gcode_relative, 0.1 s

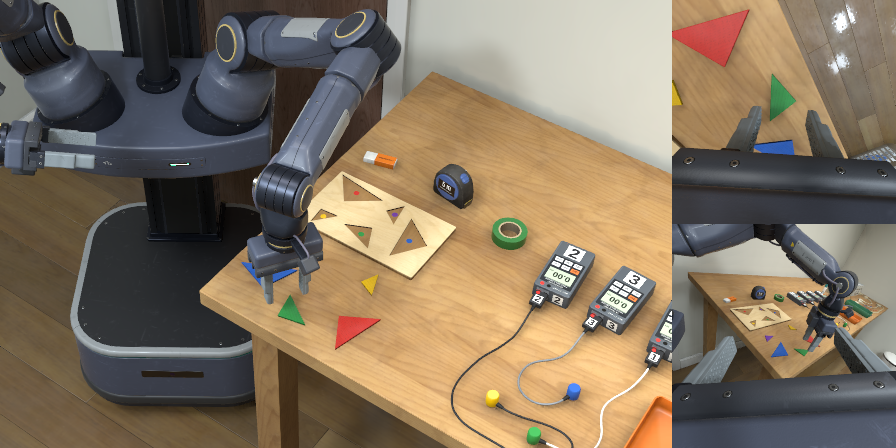R 451 -33 257, -11 98 -19, 89 18 41, 110. L 564 279 57, 0 0 -100, 37 -93 0, 49. Camera 1767 343 1434, -70 1 -71, 0 100 1

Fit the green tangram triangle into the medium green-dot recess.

T2 G91 G1 X0.6 Y0.2 Z-15.7 A0.0 B0.0 C0.5 S49.3
